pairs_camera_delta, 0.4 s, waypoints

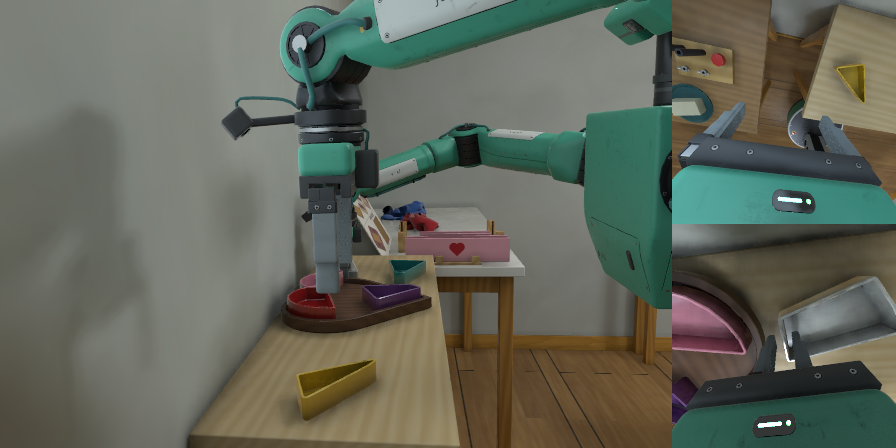R 22 121 1446, 3 99 16, 6 -16 99, 23. L 0 41 575, 4 99 16, 12 -16 98, 110. Base. Camera 376, -3 -99 -15

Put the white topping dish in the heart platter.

R: position x=+1 y=+2 z=+0 grip=-23 | L: position x=+0 y=+0 z=+0 | base forward=+0 left=+0 turn_left=+0.0
